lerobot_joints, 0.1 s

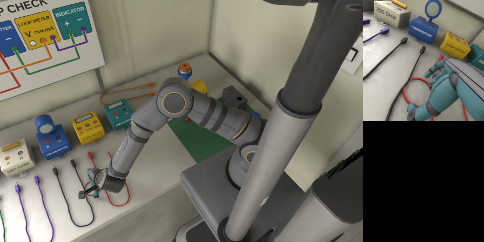R joints -40 58 32 97 -107 48 158, 347 445 12, 4 36 -93, 99 -13 -1, 40, tips 13 3 97, 13 76 98, 5 37 62. Torso joints 578. Base. Camera -177 400 882, 54 -34 -77, -52 -85 0
{"j1.pos": -39.6, "j2.pos": 58.4, "j3.pos": 31.6, "j4.pos": 96.8, "j5.pos": -106.9, "j6.pos": 47.8, "j7.pos": 157.7, "grip.pos": 50, "thumb_x.pos": 12.7, "thumb_y.pos": 3.3, "thumb_z.pos": 97.1, "index_x.pos": 12.5, "index_y.pos": 75.7, "index_z.pos": 97.9, "middle_x.pos": 5.3, "middle_y.pos": 36.6, "middle_z.pos": 62.4, "t1.pos": 578.4, "forward.pos": 0.0, "left.pos": 0.0, "turn_left.pos": 0.0}

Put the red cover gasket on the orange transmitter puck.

{"j1.pos": -40.0, "j2.pos": 59.8, "j3.pos": 31.0, "j4.pos": 96.1, "j5.pos": -108.1, "j6.pos": 47.6, "j7.pos": 158.8, "grip.pos": 49, "thumb_x.pos": 12.7, "thumb_y.pos": 4.2, "thumb_z.pos": 96.1, "index_x.pos": 12.6, "index_y.pos": 74.2, "index_z.pos": 96.5, "middle_x.pos": 5.3, "middle_y.pos": 36.6, "middle_z.pos": 62.5, "t1.pos": 578.5, "forward.pos": 0.1, "left.pos": -0.1, "turn_left.pos": 0.0}
